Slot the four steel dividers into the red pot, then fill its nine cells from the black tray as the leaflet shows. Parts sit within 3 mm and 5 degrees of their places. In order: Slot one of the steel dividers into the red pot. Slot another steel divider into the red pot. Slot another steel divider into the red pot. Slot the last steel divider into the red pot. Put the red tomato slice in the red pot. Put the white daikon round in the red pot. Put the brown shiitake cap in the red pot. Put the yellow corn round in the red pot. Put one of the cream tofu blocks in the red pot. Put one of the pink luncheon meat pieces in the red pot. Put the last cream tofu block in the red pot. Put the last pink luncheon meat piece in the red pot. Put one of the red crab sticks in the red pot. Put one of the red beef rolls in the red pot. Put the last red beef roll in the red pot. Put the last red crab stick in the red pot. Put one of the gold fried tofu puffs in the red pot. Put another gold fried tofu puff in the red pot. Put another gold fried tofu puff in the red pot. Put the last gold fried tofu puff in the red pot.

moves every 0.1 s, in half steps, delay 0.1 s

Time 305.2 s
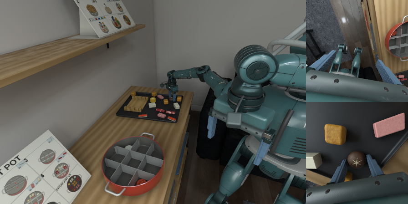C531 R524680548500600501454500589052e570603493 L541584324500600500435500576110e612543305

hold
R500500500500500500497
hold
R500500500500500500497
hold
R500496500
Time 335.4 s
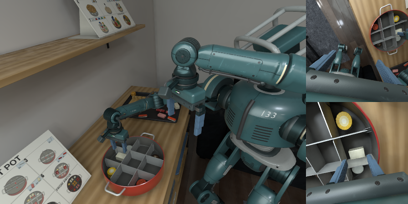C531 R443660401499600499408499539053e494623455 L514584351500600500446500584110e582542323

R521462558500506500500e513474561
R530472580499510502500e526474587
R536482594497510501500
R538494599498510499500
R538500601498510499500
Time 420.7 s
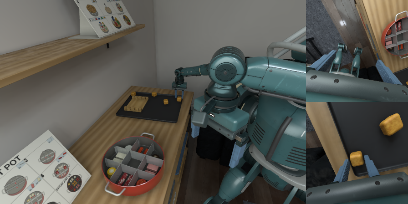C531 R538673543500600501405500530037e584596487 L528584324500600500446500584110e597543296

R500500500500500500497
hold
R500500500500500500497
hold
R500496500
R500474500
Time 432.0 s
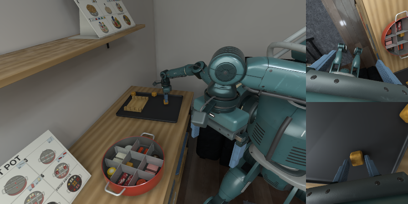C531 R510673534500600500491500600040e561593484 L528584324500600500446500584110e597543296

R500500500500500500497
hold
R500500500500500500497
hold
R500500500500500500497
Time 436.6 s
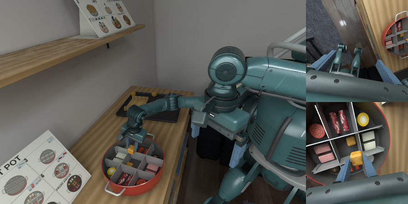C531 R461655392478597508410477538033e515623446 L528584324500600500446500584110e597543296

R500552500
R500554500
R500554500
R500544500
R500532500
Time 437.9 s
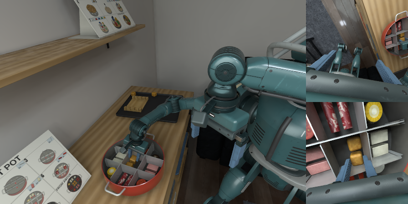C531 R461671392478597507410477538034e518627448 L528584324500600500446500584110e597543296

R498486499
R500460500
R501442503
R503436509500502500500
R506442525498508499500
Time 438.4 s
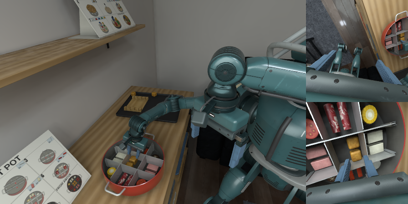C531 R461662392478597507410477538036e517624448 L528584324500600500446500584110e597543296

R513452549496516501500
R520464572493524502500
R526478593491530501500
R526490604489532501500
R529496609489534502500
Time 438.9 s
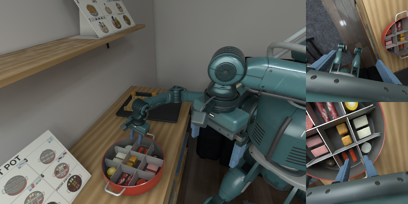C531 R465652410479597506420479556036e528612466 L528584324500600500446500584110e597543296

R527498606491534503500
R527500606491534503500
R527502608490534505500
R528502611492536506500
R528502611492536506500
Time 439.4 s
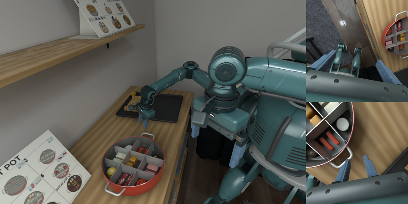C531 R473653440477597504443483580036e550582478 L528584323500600500446500584110e597543296

R527502608492534506500
R527502608493534508500
R526502610493534508500
R528502611493534508500
R526504610493534508500
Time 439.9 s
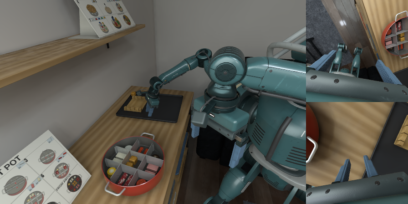C531 R480654469472596504473488595036e566572479 L528584324500600500446500584110e597543296

R528504611495534509500
R528502611497534509500
R529502609497534508500
R528504611497534509500
R526504610497534509500e521522511
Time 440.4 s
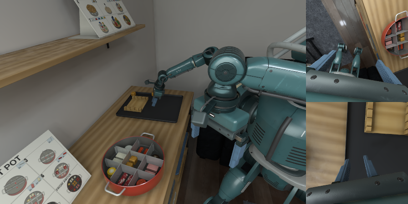C531 R488655499466594510505492600036e575573481 L528584324500600500446500584110e597543296

R527502613497534509500
R527504608499534510500
R528504611501534511500
R528502611501534511500
R530502611501536511500
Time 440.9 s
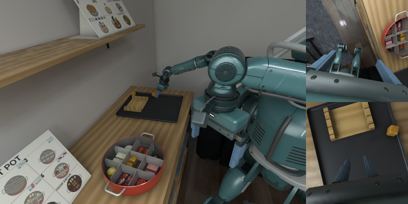C531 R495656530462590519537496593036e577581484 L528584323500600500446500584110e597542296

R529504609501534509500
R527502606503532509500
R521502587503528509500
R516502565502520507500
R509500537501512503500
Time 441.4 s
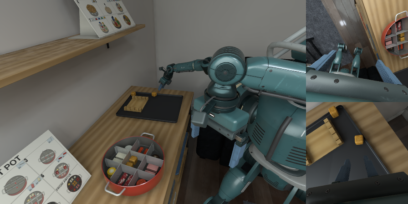C531 R502656556461587531562500578036e572590486 L528584324500600500446500584110e597542296

R504500514
hold
hold
hold
B500499501
B497495504
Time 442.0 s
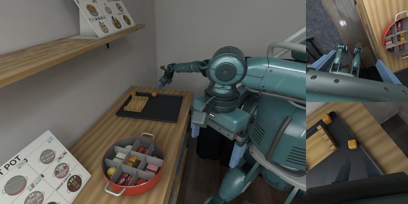C531 R503656560462587533565500576036e571591486 L528584324500600500446500584110e597542296

B493490509
R499502502 B489484514
B485479518
B482475521
B480471525
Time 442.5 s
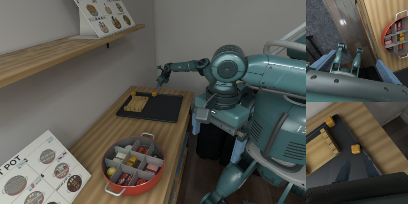C531 R494656563460586531561500579036e565591494 L531584328500600500442500581110e601542306

B479468528
B477465530
B476464531
B475463532
B475463532
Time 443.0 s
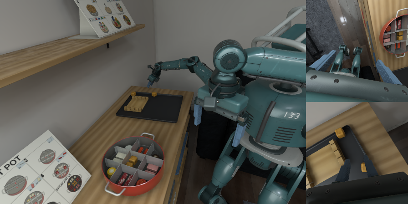C531 R473656570457587526552500585036e551591509 L535584341500600500433500575110e608542326

B475463531
B477465529
B479468527
B481472525
B483476522
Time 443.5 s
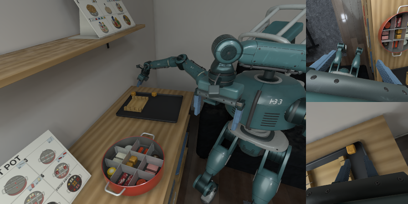C531 R451657575455587521542500591036e536591522 L539584354500600500426500567110e612542347

B486480517
B490485513
B493490509
hold
hold
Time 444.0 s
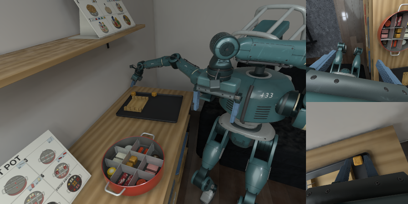C531 R441657576454587519537500593036e529591527 L540584360500600500422500563110e614542355

hold
hold
hold
hold
hold
R498518499500500500510
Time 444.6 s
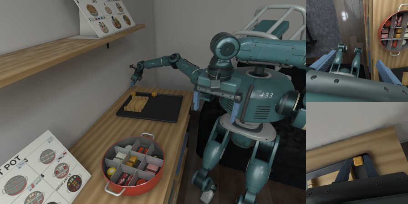C531 R441656576454587519537500593036e529591527 L540584360500600500422500563110e614542355

R496536499500498500500
R495552496
R494558498
R494556498500498500500
R498550499
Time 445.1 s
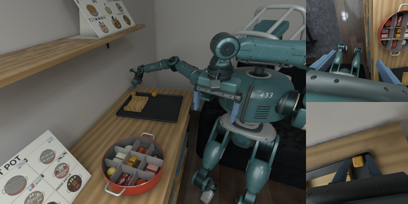C531 R440668575453586518536500593046e526599527 L540584360500600500422500563110e614542355

R500540500
R502532501
hold
R500506500
hold
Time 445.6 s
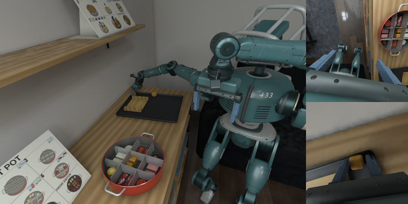C531 R440676575453586518536500593046e525603526 L540584360500600500422500563110e614542355

hold
R500498500500500500497
hold
R500500500500500500497
hold
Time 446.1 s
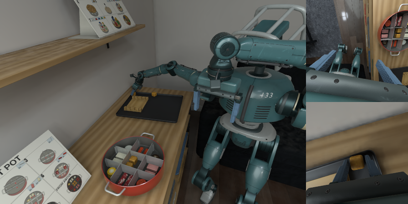C531 R440676575453586518536500593041e525603526 L540584360500600500422500563110e614542355

R500500500500500500497
hold
R500500500500500500497
hold
R501500498500500500497
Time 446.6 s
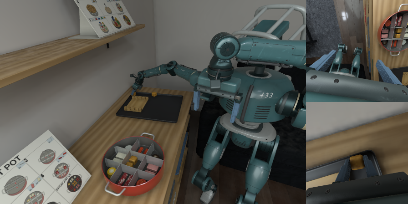C531 R440676575453586518536500593035e525603526 L540584360500600500422500563110e614542355

hold
R500496500
R499476502
R500454500
R501446498
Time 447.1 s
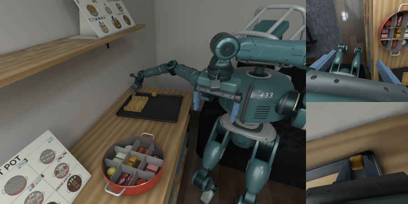C531 R440672575453586518536500593033e526600526 L540584360500600500422500563110e614542355

R504454495500502500500
R510468478500508500500
R517476457500514500500
R524484434500520500500
R533494416500526500500e510404476
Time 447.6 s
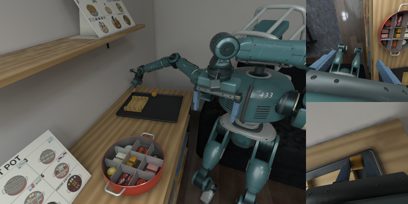C531 R443663569455587522543500590033e531583526 L540584360500600500422500563110e614542355

R538502407500530500500e503412467
R539502403500530500500e491420457
R540502401500530500500e474422440
R540504400498532499500e465430433
R541504398497532501500e472446440
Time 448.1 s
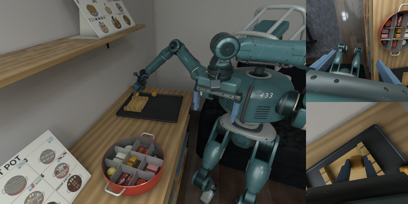C531 R453663543462586533565499576033e526561512 L540584360500600500422500563110e614542355

R542504400497532501500e486466459
R544504401498532499500e493480477
R544504401500532500500
R541506404500532500500
R539510410498530499500
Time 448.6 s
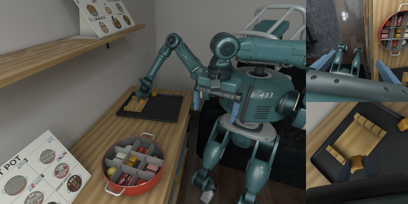C531 R465664516473587542584500554033e523555505 L540584360500600500422500563110e614542355

R531514428498524499500
R524520449498516499500
R511532472498508499500
R503542491
R500544500
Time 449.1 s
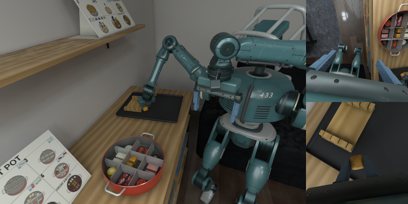C531 R471669501480587545592500540033e516561504 L540584360500600500422500563110e614542355

R499540502
R499526502
hold
R500502500
hold
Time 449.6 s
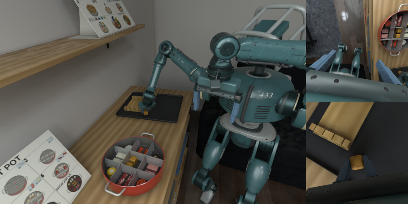C531 R471676502480587545591500540033e513565505 L540584360500600500422500563110e614542355

hold
hold
R500500500500500500505
hold
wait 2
R500492500
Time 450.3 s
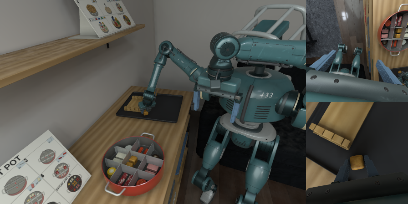C531 R471676502480587545591500540038e513565505 L540584360500600500422500563110e614542355

R500472500
R500452500498500499500
R500436500491500497500
R500438500484500492500
R500456500476500490500
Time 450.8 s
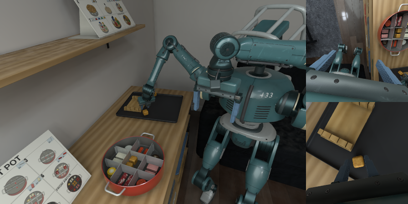C531 R471664502483590539591500540038e522556505 L540584360500600500422500563110e614542355

R498476499471500486500
R497490501469500485500
R500498500468500487500
R501502498470500488500
R501502498472500489500
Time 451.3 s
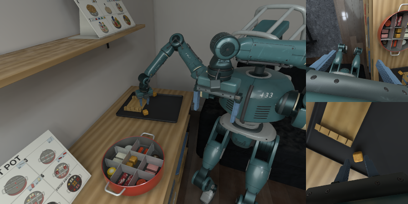C531 R471661502494599513592501540038e530559514 L540584360500600500422500563110e614542355

R501504498476500490500
R500504500482500492500
hold
R500500500496500499500
R500500500
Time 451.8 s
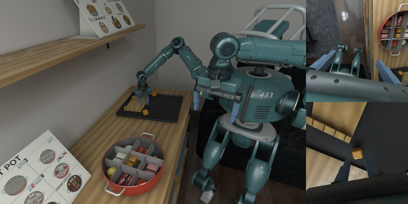C531 R471661502500600499592501540038e532564518 L540584360500600500422500563110e614542355

hold
hold
Re508520515
Re515538530
R502502501e516546533
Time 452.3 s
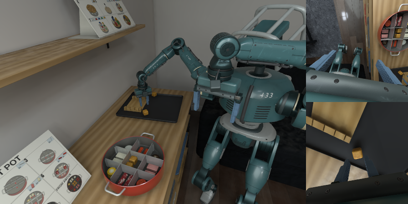C531 R471661501500600499592501540038e533568521 L540584360500600500422500563110e614542355

Re516546529
Re514548526
Re513546523
Re511550523
R502502501501500498500e510554520
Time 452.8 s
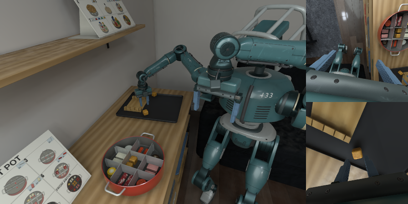C531 R471661502499600499592501540038e537581528 L540584360500600500422500563110e614542355

Re511554518
Re509556516
R500500500e505550510
R500502500e506552508
Re504550506
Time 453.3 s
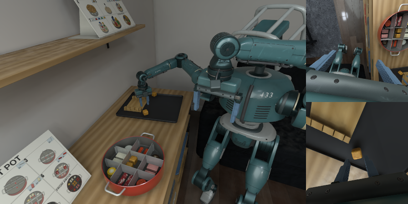C531 R471661502500600500592500540038e540595532 L540584360500600500422500563110e614543355

Le500498500
Re500510500
Le501496498
Re500506500
Le501492498
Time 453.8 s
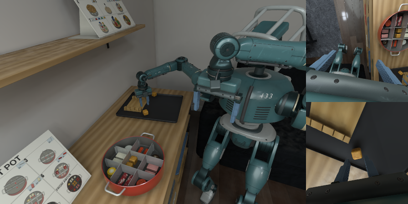C531 R471661502500600500592500540038e540598532 L540583360500600500422500563110e614543355

Re500506500
R500500500 Le501494498
R500500500500500500508 L500498500
R500512500
R499530497
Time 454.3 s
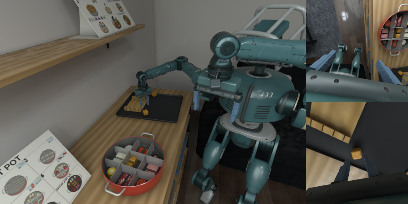C531 R471662502500600500592500540047e540598532 L540583360500600500422500563110e614542355

R499542497
R499544497
R500538500
R500528500e496508499
R500516500e498508499
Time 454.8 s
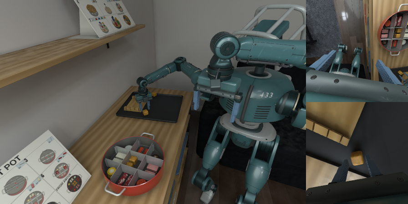C531 R471672501500600500592500540046e538599531 L540583360500600500422500563110e614543355

Re500504500
R500500500
hold
R500500500502500501497
R500500500502502501496
R500500500500500500497
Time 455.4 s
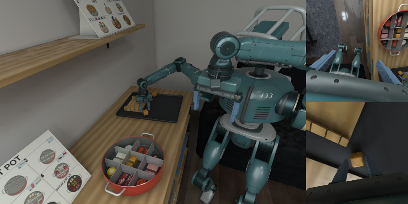C531 R470673501499600500592500540042e538599531 L540583360500600500422500563110e613543355

hold
R500500500500500500497
hold
R500500500500500500497
hold
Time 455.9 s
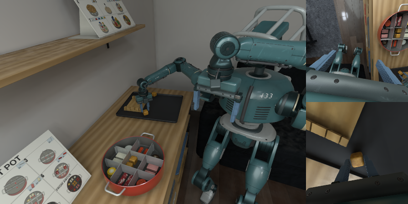C531 R470673501499600500592501540035e538599531 L540583360500600500422500563110e613543355

R500500500500500500497
hold
R500496500
R500474500
R501450498
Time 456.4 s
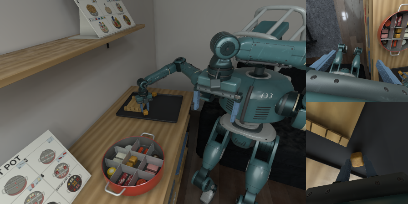C531 R470672501499600500592500540033e538599532 L540583360500600500422500563110e613543355

R502428494e509494503
R500418487498498499500e504496501
R499424472499494497500e491494497
R500438451501490496500e475496492 L500502500
R497454427504486495500
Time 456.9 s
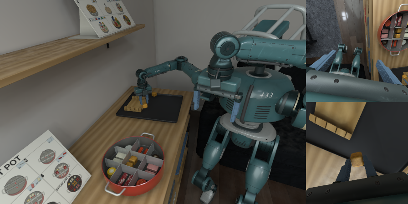C531 R471653497500600500591500543033e537597531 L540583360500600500422500563110e614542355

R497468408504482495500
R498486398502480494500
R497496396502480494500
R496502393504480495500
R496506393504480495500
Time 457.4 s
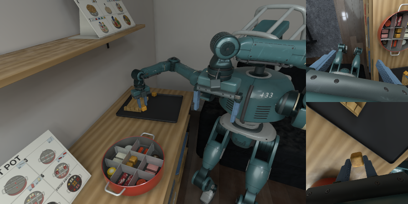C531 R470647471504600503582494557033e518597522 L540583360500600500422500563110e614542355

R496508393504480495500
R496506393502480494500
R498506394504480495500
R498506394503480497500
R496506393503478497500
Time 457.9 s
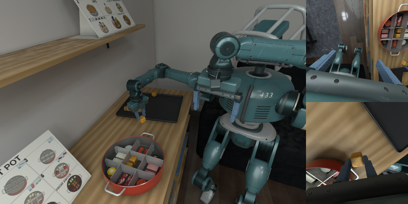C531 R470649442508599509569488571033e498602502 L540583360500600500422500563110e614542355

R496506393503478497500
R496506393503480497500e454514400
R496506393505480497500e462506394
R496506393505480497500e470508389
R498506394505480497500e479508387
